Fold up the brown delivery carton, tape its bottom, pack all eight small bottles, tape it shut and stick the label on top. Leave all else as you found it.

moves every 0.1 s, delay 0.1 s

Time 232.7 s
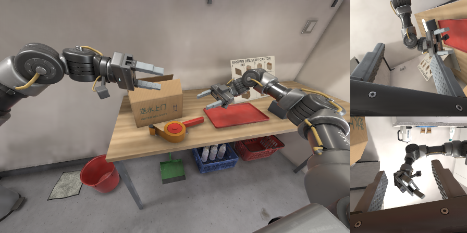C537 R527570364413520456548514413065e608551329 L488533337597522505479581554068e381544289 E483538

R488516499497492472497
R492516501501493469500
R495517502504494467500e449442505
R498517504507496466500e452450500
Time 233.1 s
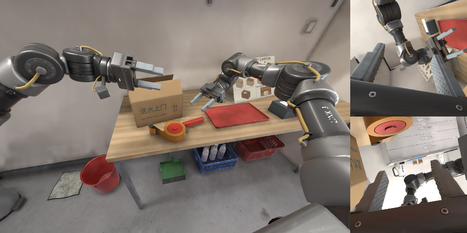C537 R523576364432551447557491418062e588527335 L488533337597522505479581554068e381544289 E483538

R501518505511498467500e458461497
R503518507514500468500e464472497
R503518508516502469500e472480497
R503517510517504470500e479483496
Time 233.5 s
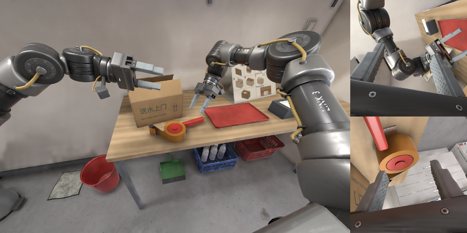C537 R524583367463583459550481415062e573515334 L488533337597522505479581555068e381544289 E483538

R502516511519505472500
R498517510522504474500
R491519506524499476500
R484519502523496479500
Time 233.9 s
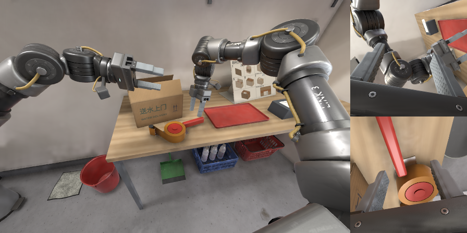C537 R523591371495599486540489409062e566511332 L488533337597522505479581555068e381544289 E483538

R482517499520496483500
R487512498513498489500
R494506499507499495500
R499502500
